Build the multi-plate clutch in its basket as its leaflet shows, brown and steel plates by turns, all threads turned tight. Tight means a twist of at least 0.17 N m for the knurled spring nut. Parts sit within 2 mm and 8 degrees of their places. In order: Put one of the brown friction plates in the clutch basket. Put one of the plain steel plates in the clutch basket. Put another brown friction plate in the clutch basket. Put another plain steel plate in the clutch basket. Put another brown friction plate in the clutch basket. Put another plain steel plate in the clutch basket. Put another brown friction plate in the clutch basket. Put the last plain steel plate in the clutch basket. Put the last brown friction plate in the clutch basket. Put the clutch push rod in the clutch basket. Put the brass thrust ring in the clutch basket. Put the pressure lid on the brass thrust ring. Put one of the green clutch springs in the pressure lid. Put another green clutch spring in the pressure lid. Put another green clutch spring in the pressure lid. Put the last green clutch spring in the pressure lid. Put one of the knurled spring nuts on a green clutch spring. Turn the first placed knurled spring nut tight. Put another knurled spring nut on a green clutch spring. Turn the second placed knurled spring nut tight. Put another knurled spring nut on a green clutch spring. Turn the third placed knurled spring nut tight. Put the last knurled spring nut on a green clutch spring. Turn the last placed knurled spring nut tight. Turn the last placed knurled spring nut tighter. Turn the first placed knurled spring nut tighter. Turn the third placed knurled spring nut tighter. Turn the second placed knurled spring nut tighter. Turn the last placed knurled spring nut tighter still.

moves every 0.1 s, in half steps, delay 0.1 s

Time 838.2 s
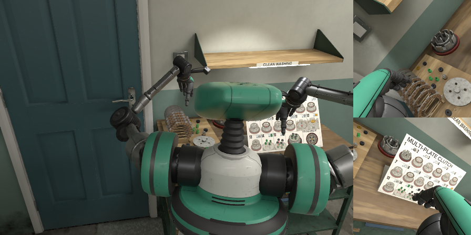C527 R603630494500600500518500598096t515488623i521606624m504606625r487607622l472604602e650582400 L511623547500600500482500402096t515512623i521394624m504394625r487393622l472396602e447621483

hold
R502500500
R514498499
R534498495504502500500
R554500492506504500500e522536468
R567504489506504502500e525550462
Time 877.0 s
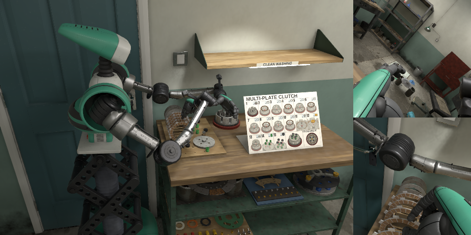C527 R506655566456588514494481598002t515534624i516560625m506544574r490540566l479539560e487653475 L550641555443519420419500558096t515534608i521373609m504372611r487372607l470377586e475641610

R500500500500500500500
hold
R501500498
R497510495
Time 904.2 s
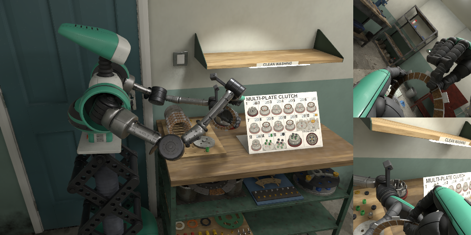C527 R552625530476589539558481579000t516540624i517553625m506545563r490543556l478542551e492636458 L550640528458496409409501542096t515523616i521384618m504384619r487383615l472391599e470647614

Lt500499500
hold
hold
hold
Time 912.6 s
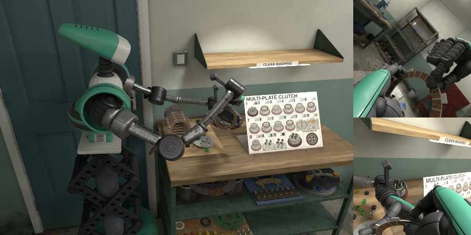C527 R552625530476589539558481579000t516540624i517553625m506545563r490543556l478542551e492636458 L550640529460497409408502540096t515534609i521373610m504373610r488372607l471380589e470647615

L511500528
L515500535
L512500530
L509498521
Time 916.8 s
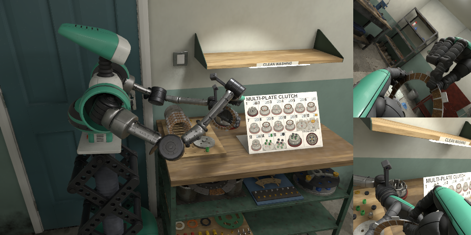C527 R552625530476589539558481579000t516540624i517553625m506545563r490543556l478542551e492636458 L550640529460498409408503540096t515523617i521384618m504385620r487383615l472392600e469648615

Lr501504502
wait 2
Rt500505498i501494498
Rt500499500i500499500
Ri500501500 Li500506503r501505502
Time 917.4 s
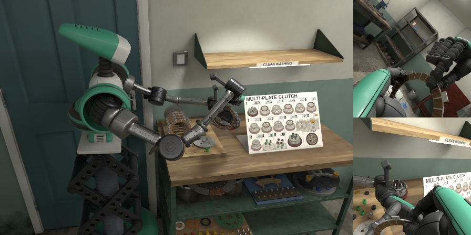C527 R552625530476589539558481579000t516540624i517554626m506545563r490543556l478542551e492636458 L550640529460498409408503540096t515521618i521385618m504385620r487383616l472392600e469648615

Rt500498500i500501500
Rt500498500i500502500 L500500500
Rt500498500i500503500
Rt500495500i499505500m500498503r500499502l500499501
Rt499496500m500498504r500498506l501498505
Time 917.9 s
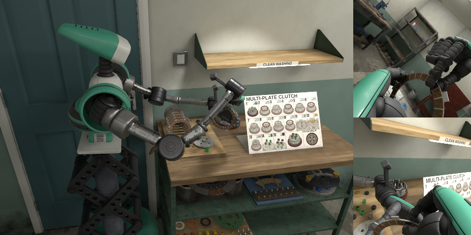C527 R552625530476589539558481579000t516536625i517557626m506545563r490543556l478541551e492636458 L550640529460498409409503540096t515521618i521385619m504385620r487384616l472392600e469648615

Ri499503500m500499507r500499505l500499504
Ri499502500m500500506
Rm500500504r500500502l500500502
Rm500500502r500500502
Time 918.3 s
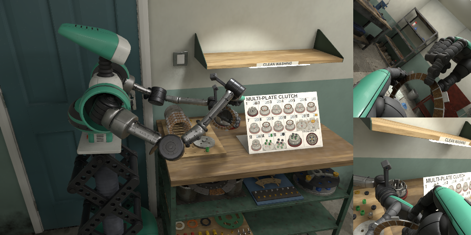C527 R552625530476589539558481579004t515533625i516561626m506543571r490541562l478540556e492636458 L550640529460498408408503540096t515521618i521385619m504385620r487384616l472392600e469648615

Rm500500502r500500502
Rr500500502l501500502
Rm500501502r500500502
hold
Rr500499501l500500501
Rl500499501
Rr500499501
L504500507
L512500524
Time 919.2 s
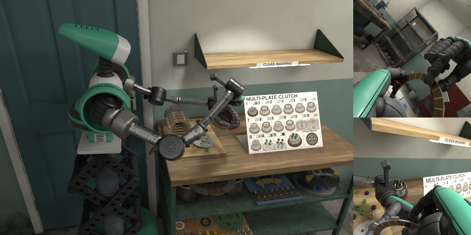C527 R552625530476589539558481579005t515533625i516561626m506544574r490540566l478539560e492636458 L550640529460498409408503540096t515521618i521385619m504385620r487384616l472392600e469648615

L521500543
L530502558
L531502560
L525502551i500502501
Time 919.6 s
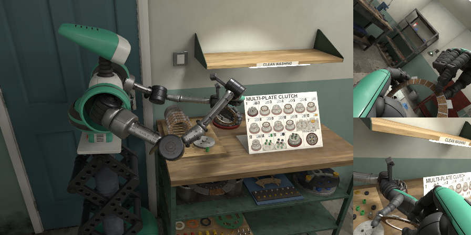C527 R552625530476589539558481579005t515533625i516561626m506544574r490540566l478539560e492636458 L555640538460498408408503540096t515521618i521389621m504385620r487384616l472392600e471646615

L516502533t500493503i500503502m500503502r501501500l500503502
hold
Lt500493503i500504502m500504502
Lt499494502i500503501m500506502l500502501
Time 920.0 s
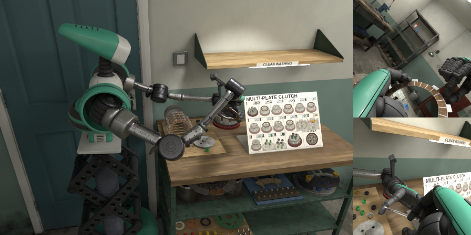C527 R552625530476589539558481579005t515533625i516561626m506544574r490540566l478539560e492636458 L558641544460498408408503540096t516519619i521392623m504385621r487382615l472395602e473643614

hold
R500502500 L500502500t498496501r500504502e502492501
Re495494496 Le501484496
Re490486497 Lr501505502e499476487
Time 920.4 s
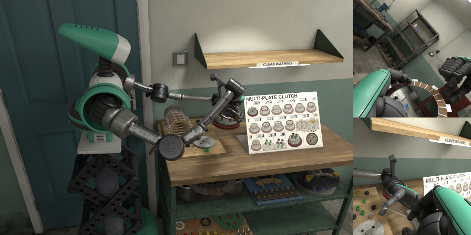C527 R552626530476589539558481579005t515533625i516561626m506544574r490540566l478539560e492636458 L558641544460498408408503540096t516517620i521395623m504385621r487381615l472396602e473643614

Re488482497 Le499472481
R498498499e488484499 L498498499e499472481
Re492488500 L498498499e500480485
L500500500e500490494
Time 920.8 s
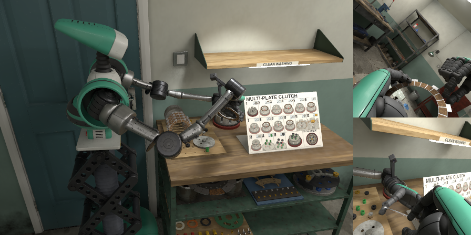C527 R552625530476589539558481579005t515533625i516561626m506544574r490540566l478539560e490633458 L558641544460498408408503540096t516518619i521395624m504385621r487381615l472396602e473637611

hold
hold
Lt497498501m501506502r501506502
hold
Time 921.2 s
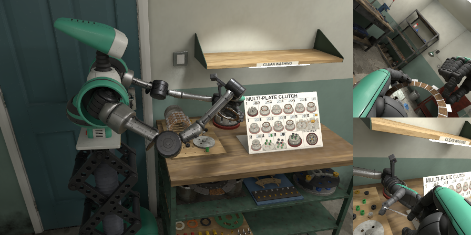C527 R553626530476589539558481579005t515533625i516561626m506544574r490540566l478539560e489632458 L558641544460498408408503540096t516518619i521395624m504385621r487381615l472396602e473636610

L498500499502500501500
L496512493510502503500
L490530485522504504500
L483554472540508507500
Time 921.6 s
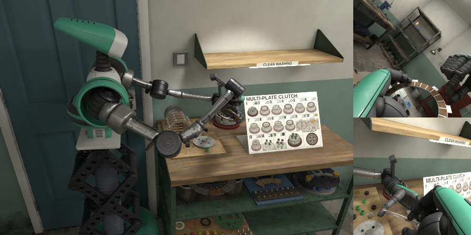C527 R552625530476589539558481579005t515533625i516561626m506544574r490540566l478539560e489632458 L557643543459501409409500541096t515519619i521395624m504385621r487382615l472396602e473636611

L477570464554510509500
L474574468562512507500
L476572483567510506500
L478558506567508504500e514450518
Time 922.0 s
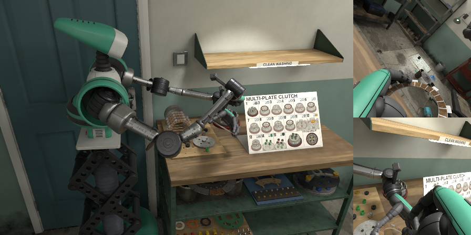C527 R552625530476589539558481579005t515533625i516561626m506544574r490540566l478539560e489632458 L552659537452533419413478543096t515519619i521395624m504385621r487382615l472396602e474632612

L480544528568506500500
L484536543569504498500m500505501r501504502
L492532550567498498500
L511530559565490491500
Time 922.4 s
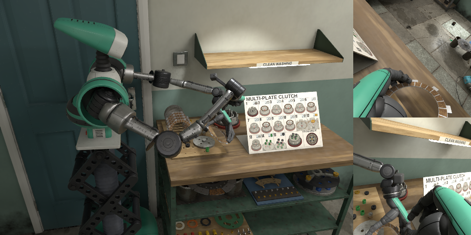C527 R553625530476589539558481579005t515533625i516561626m506544574r490540566l478539560e489632458 L549669543449563441414460532096t515519619i521395624m504385621r487382615l472396602e476622616

L531526569561482484500
L545518579558472479500r501506502
L548508582553466473500e505448504
L542484582548464468500
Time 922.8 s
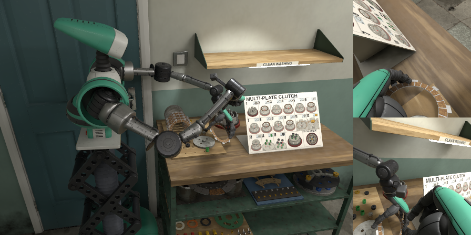C527 R553625530476589539558481579005t515533625i516561626m506544574r490540566l478539560e489632458 L556676560465589472407462497096t515519619i521395623m504385621r487382615l472396602e478612617

L532460579543462466500
L520446576537462465500
L516444569532464465500
L511456551526472472500
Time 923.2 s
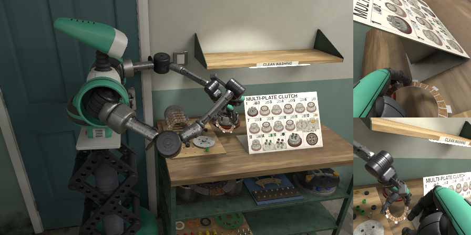C527 R552625530476589539558481579005t515533625i516561626m506544574r490540566l478539560e489632458 L563668578493600495407491464096t515519619i521395623m504385621r487382615l472396602e477601621

L508470531517482482500
L503486513508492492500
hold
hold
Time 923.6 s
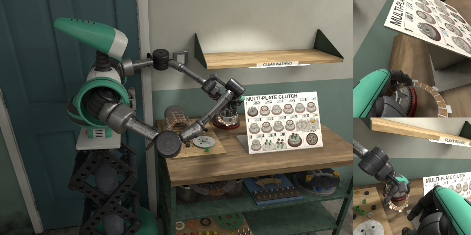C527 R553625530476589539558481579005t515533625i516561626m506544574r490540566l478539560e489632458 L565663584505600505412507453096t515519619i521395623m504385621r487382615l472396602e476596623

Lt499496501m500504501r501504502
Le499510504
Le499538510
Le496562515
Lr501506502e495572511
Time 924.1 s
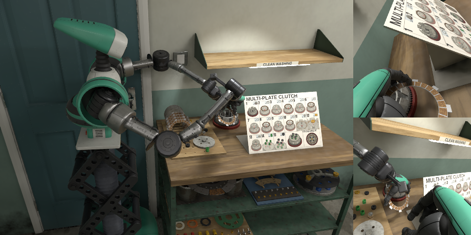C527 R552625530476589539558481579005t515533625i516561626m506544574r490540566l478539560e489632458 L565663584504600505412506454096t515518620i521395623m504385621r487381615l472396602e476599623

Le495570505
Le492570500
R498500499 Lr501505502e491570493
Le492568485
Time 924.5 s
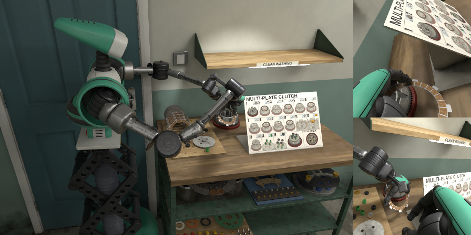C527 R552625530476589539558481579005t515533625i516561626m506544574r490540566l478539560e489632458 L565663584504600505412506453096t515518620i521395623m504385621r487382615l472396602e474614625

Le491568479
Le490566475
Le490564468
L500498500e488560461
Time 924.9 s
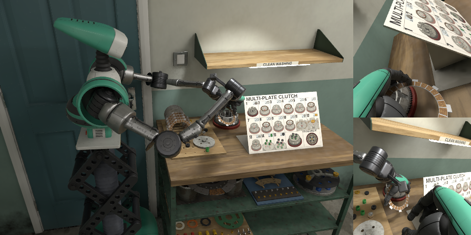C527 R552625530476589539558481579005t515533625i516561626m506544574r490540566l478539560e489632458 L565663584504600505412506454096t515518620i521395623m504385621r487382615l472396602e472628621

Le488556455
Le487552451
Le488550447
Le487544442
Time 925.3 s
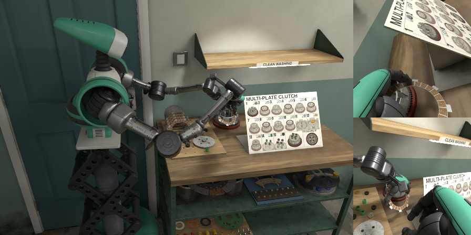C527 R552625530476589539558481579005t515533625i516561626m506544574r490540566l478539560e489632458 L565663584504600505412506454096t515518620i521395624m504385621r487382615l472396602e470640612

Le487538436
Le487532434
Le491520452
Lm501504501
